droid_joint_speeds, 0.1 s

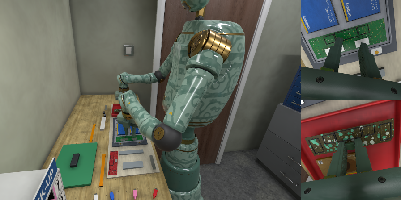R joints 25 26 -40 96 75 -120 -20, 399 -192 50, -1 0 -100, 98 18 -1, 15. L joints 24 29 -56 110 76 -111 -10, 312 102 51, -4 -15 -99, -96 26 0, 28. Torso joints 475. Base. Camera 215 784 549, 1 -92 -40, -100 -3 6

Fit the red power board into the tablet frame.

[0.01, 0.00, 0.00, -0.02, 0.01, 0.00, -0.01, 0.92, 0.16, 0.46, 0.00, -0.08, 0.20, 0.10, -1.86, 0.74, 0.000, 0.000, 0.000, 0.00]
